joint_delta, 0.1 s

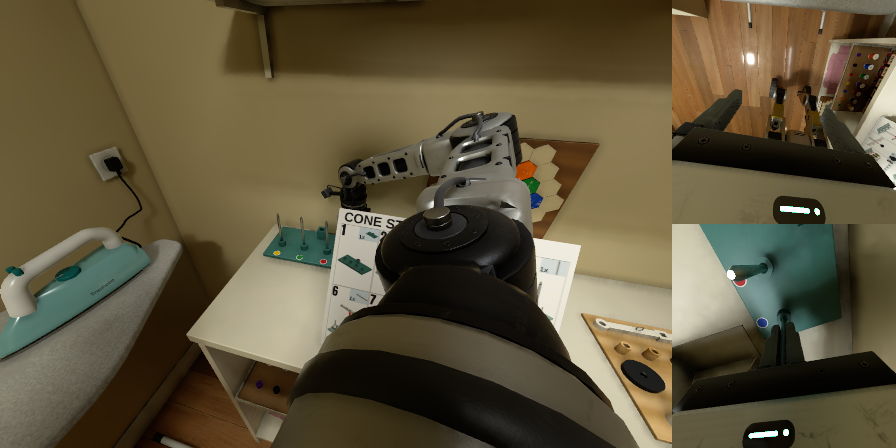R joints 67 99 -94 84 -83 64 -19, 265 -613 77, -1 0 -100, 4 -100 0, 7. L joints 134 42 -116 122 120 -80 69, 340 149 310, 0 0 -100, 0 -100 0, 110. Torso joints 469. Base. Head -66 35. Camera 76 -80 539, 33 -74 -58, -91 -41 0

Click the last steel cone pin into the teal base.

R492489488488508480495493 L499497500498501500500500 B500500500 E501500
